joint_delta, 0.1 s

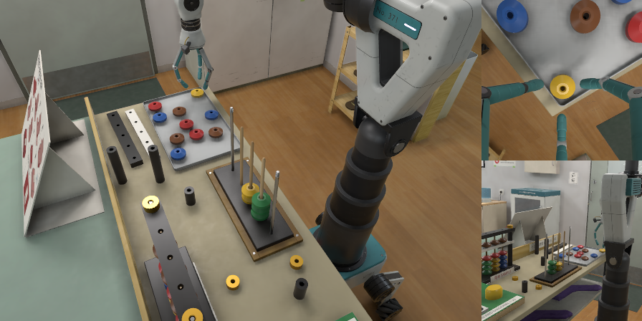R joints 71 105 -93 102 -90 66 -119, 291 -575 59, 0 0 -100, 44 -90 0, 62, tips 0 -37 199, 33 19 199, -32 19 199. Torso joints 357. Base. Camera 607 465 765, -30 -63 -71, -91 42 0

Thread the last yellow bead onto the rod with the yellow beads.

R497496494497498491502498t500502500i498499500m502499500 B500500500
